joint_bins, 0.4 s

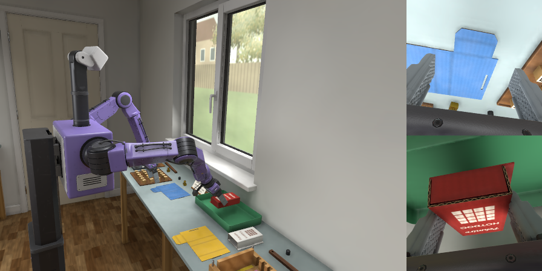R joints 98 22 48 77 -105 -46 96, 683 -171 855, 59 -6 -81, 10 100 -1, 77. L joints 129 6 -4 108 14 -7 -20, 512 292 845, 26 -1 -97, 3 100 0, 94. Torso joints 778. Base. Camera -163 -1161 1486, 57 79 -22, 82 -58 4

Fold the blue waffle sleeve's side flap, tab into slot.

128 128 128 127 128 128 128 203 128 128 128 128 128 128 128 254 128 128 128 128
